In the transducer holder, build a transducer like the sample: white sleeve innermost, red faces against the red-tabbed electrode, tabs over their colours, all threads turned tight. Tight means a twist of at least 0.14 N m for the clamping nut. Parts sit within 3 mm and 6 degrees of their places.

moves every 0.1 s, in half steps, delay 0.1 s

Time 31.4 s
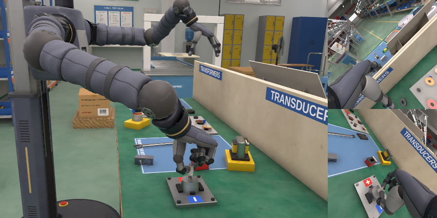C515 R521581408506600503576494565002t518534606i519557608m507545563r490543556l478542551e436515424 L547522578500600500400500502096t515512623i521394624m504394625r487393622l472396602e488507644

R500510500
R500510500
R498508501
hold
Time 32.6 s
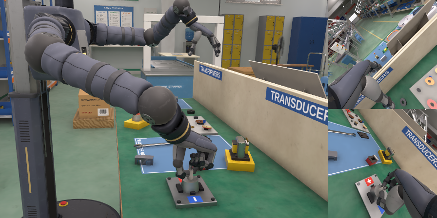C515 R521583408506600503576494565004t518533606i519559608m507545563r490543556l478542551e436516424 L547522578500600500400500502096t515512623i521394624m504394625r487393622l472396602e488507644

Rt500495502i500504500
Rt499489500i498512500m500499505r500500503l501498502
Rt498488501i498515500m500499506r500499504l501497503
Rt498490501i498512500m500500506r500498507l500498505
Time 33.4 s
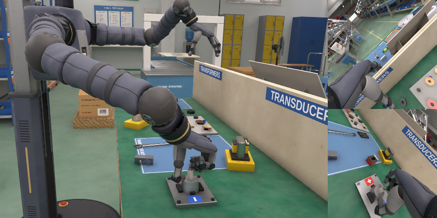C515 R521583408506600503576494565028t516518607i516576608m506544573r490541564l479539558e436516424 L547522578500600500400500502096t515512623i521394624m504394625r487393622l472396602e488507644

R500498500l500500502
R500496500r500499501
R500484500r500499501
R500468504
R500452527501500502500
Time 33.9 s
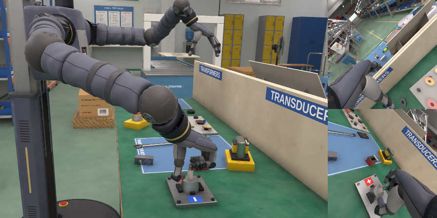C515 R521581408506600503576494565028t516517607i516576608m506544574r490540566l479539559e435514424 L547522578500600500400500502096t515512623i521394624m504394625r487393622l472396602e488507644

R500446556
R501466589501500502500
R503492615502500504500
R504506626503500505500e491490496
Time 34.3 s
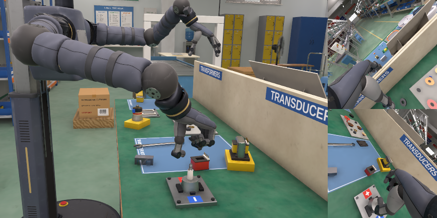C515 R521572423504600503576495565028t516517607i516576608m506544574r490540566l479539559e428510421 L547522578500600500400500502096t515512623i521394624m504394625r487393622l472396602e488507644

R505510628503498505500
R505510628502498504500
R502510627500500504500
R502510627501500506500
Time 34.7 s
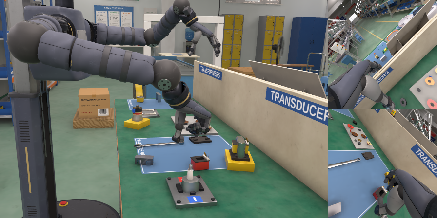C515 R522575451500600504576497565028t516517607i516576608m506544574r490540566l479539559e430510422 L547522578500600500400500502096t515512623i521394624m504394625r487393622l472396602e488507644

R502510627503500505500
R504510626503500505500e546500515
R504508626
R504508626502500504500
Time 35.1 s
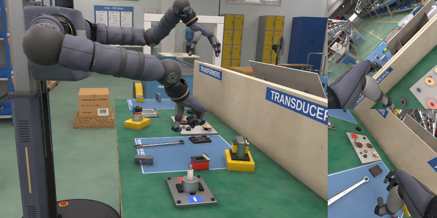C515 R523577479496600505576500566028t516517607i516576608m506544574r490540566l479539559e441511425 L547522578500600500400500502096t515512623i521394624m504394625r487393622l472396602e488507644

R502510627503500505500
R504510626503502505500
R503510624502502504500
R501510625502500504500e574514557
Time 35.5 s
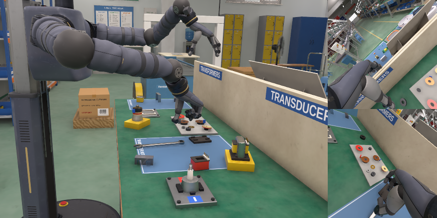C515 R523579508492600506576502565028t516517607i516576608m506544574r490540566l479539559e456515435 L547522578500600500400500502096t515512623i521394624m504394625r487393622l472396602e488507644

R502510627501500506500e577512566
R504510626e574516574
R503508624502500504500e568518580
R504508617502500504500e560518582
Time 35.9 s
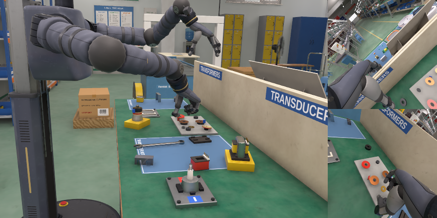C515 R524581536489599507575504565028t516517607i516576608m506544574r490540566l479539559e473518451 L547522578500600500400500502096t515512623i521394624m504394625r487393622l472396602e488507644

R503508606502500504500e549518578
R501506576e533514560
R500502547e518506536
R499500521
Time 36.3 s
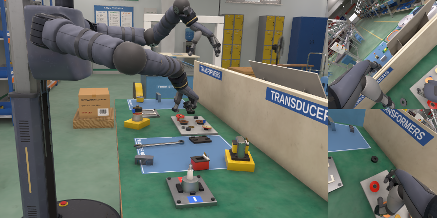C515 R524583556486599507575506566028t516517607i516576608m506544574r490540566l479539559e481521465 L547522578500600500400500502096t515512623i521394624m504394625r487393622l472396602e488507644

hold
hold
hold
R500500500
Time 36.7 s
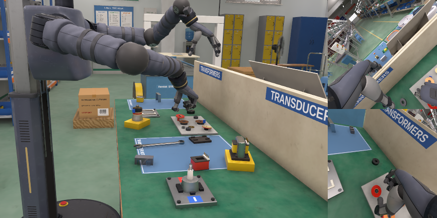C515 R524583558487599508575505566028t516517607i516576608m506544574r490540566l479539559e481521465 L547522578500600500400500502096t515512623i521394624m504394625r487393622l472396602e488507644

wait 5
R499500498
hold
hold
hold
R497506504501502502500
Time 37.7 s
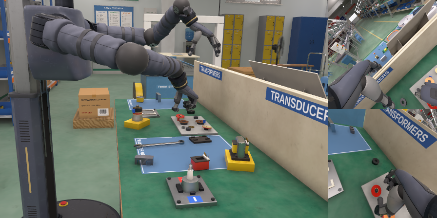C515 R524583558487599508575505566028t516517607i516576608m506544574r490540566l479539559e481521465 L547522578500600500400500502096t515512623i521394624m504394625r487393622l472396602e488507644

R496514505502502504500
R494522505502500504500
R491528505
R493526504501500502500
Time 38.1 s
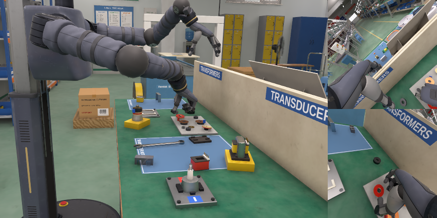C515 R523588559484598509576506565028t516517607i516576608m506544574r490540566l479539559e481524466 L547522578500600500400500502096t515512623i521394624m504394625r487393622l472396602e488507644

R496518502
hold
R498502501
hold
